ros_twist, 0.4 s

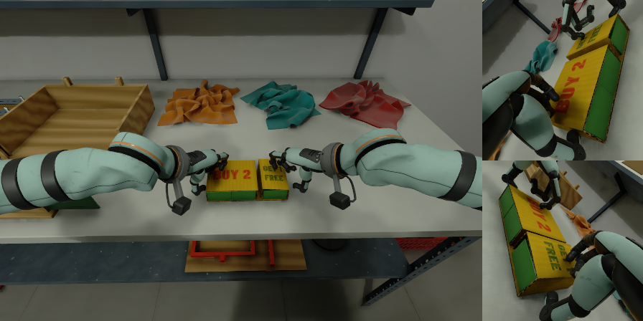R 580 -96 30, 15 25 -96, 66 69 28, 31, tips 13 9 91, 13 69 91, 5 36 63. L 576 61 30, 18 -12 -98, -75 62 -22, 30, tips 13 -10 91, 13 -69 91, 5 -37 63. Base. Head 0 26. Camera 256 0 405, 71 0 -70, 0 -100 0

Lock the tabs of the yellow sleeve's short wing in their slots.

right_twist: {linear: {x: 0.000, y: -0.004, z: 0.001}, angular: {x: 0.00, y: 0.00, z: 0.00}}
right_gripper: {position: 0.031}
right_thumb: {thumb_x: 0.000, thumb_y: 0.000, thumb_z: 0.000}
right_index: {index_x: 0.000, index_y: 0.000, index_z: 0.000}
right_middle: {middle_x: 0.000, middle_y: 0.000, middle_z: 0.000}
left_twist: {linear: {x: 0.000, y: 0.000, z: 0.000}, angular: {x: 0.00, y: 0.00, z: 0.00}}
left_gripper: {position: 0.031}
left_thumb: {thumb_x: 0.000, thumb_y: 0.003, thumb_z: 0.000}
left_index: {index_x: 0.003, index_y: -0.001, index_z: 0.001}
left_middle: {middle_x: 0.000, middle_y: 0.000, middle_z: 0.000}
cmd_vel: {linear: {x: 0.000, y: 0.000}, angular: {z: 0.000}}
head: {pan: 0.00, tilt: 0.00}
